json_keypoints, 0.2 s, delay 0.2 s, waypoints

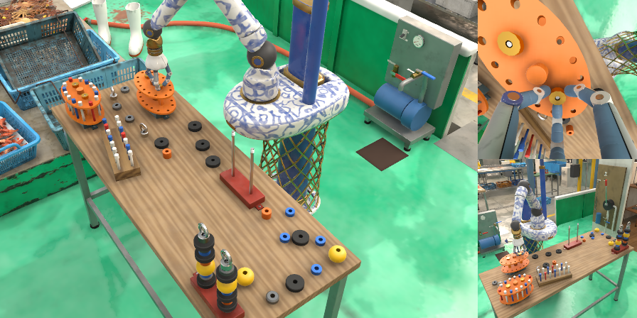R 334 -330 153, 0 0 -100, -40 92 0, 27, tips 0 -21 146, 19 11 147, -19 11 147. Base. Camera 1098 1300 1326, -44 -60 -67, -82 58 1
{"arm": {"points": [334.2, -330.2, 272.5, 343.3, -351.9, 152.5, 324.6, -308.5, 152.5], "thumb": [0.0, -21.2, 146.5], "index": [18.7, 10.8, 146.5], "middle": [-19.2, 10.8, 146.9]}, "base": [0.0, 0.0, 0.000]}

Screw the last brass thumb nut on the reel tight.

{"arm": {"points": [334.7, -329.9, 272.4, 340.1, -342.6, 152.4, 328.8, -317.2, 152.4], "thumb": [0.0, -10.4, 143.1], "index": [5.5, 3.1, 141.1], "middle": [-4.9, 3.3, 140.8]}, "base": [0.0, 0.2, 0.000]}
